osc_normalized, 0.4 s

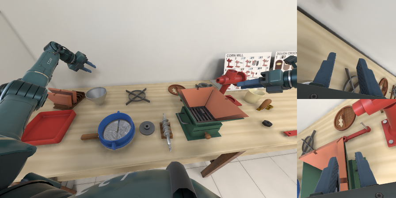R 606 -315 246, 52 59 -61, 38 -80 -45, 30. L 656 559 219, 68 -19 -71, 43 -68 59, 37. Base. Head 14 40. Camera 112 20 498, 74 18 -64, 24 -97 0

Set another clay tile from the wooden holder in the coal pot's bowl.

[0.000, 0.000, 0.000, 0.000, 0.000, 0.000, 0.46, -0.064, 0.241, -0.084, 0.151, 0.174, 0.388, 0.38, 0.000, 0.000, 0.000, 0.000, 0.000]
